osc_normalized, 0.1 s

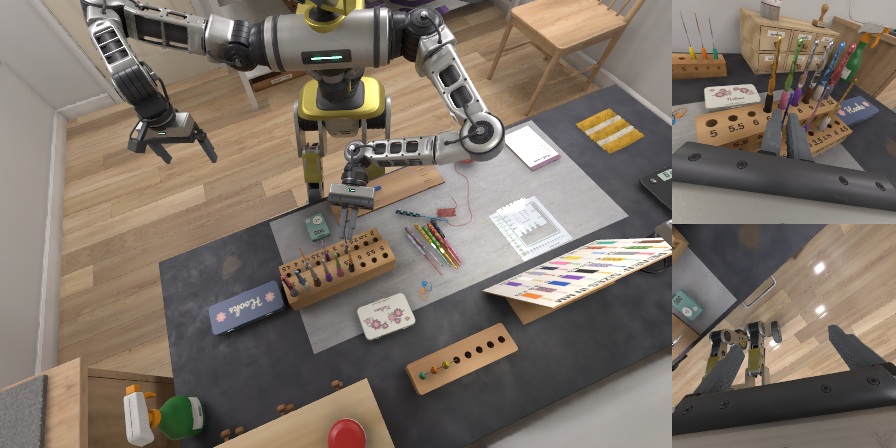R 323 -336 254, 0 0 -100, 0 -100 0, 110. L 466 45 123, 94 -14 -31, -15 -99 0, 9. Base. Camera 822 113 835, -47 -12 -87, -6 99 -10

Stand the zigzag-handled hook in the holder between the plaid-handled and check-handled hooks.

[0.000, 0.000, 0.000, 0.000, 0.000, 0.000, -1.00, -0.031, 0.007, 0.010, 0.000, 0.000, 0.000, 0.83, 0.000, 0.000, 0.000]
